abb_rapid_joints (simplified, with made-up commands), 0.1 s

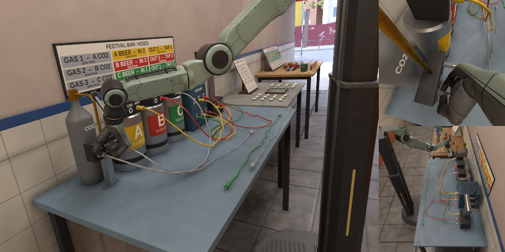R joints -37 45 40 -21 -77 164, 725 361 950, 60 34 -73, -25 -78 -57, 0, tips 18 43 128, 24 70 132, 8 55 75, -14 52 67. Torso joints 788. Base. Camera 130 1064 1309, 32 -90 -31, -95 -31 -9
MoveAbsJ [-36.5,45.3,40.2,-21.4,-77.4,163.9], v10, fine, tool0;
g_MoveTo 0.4;
Set_thumb [17.8,42.7,127.7];
Set_index [24.1,69.8,131.7];
Set_middle [8.2,54.6,75.1];
Set_ring [-13.7,51.7,66.9];
Set_torso [787.9];
Set_base [0.0,0.0,0.0];

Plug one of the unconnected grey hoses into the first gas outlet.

MoveAbsJ [-37.1,43.3,44.2,-21.2,-79.4,163.5], v200, fine, tool0;
g_MoveTo 0.0;
Set_thumb [25.3,62.9,116.4];
Set_index [29.3,47.7,117.4];
Set_middle [8.2,54.6,75.2];
Set_ring [-13.7,51.6,66.9];
Set_base [0.5,0.0,-0.1];
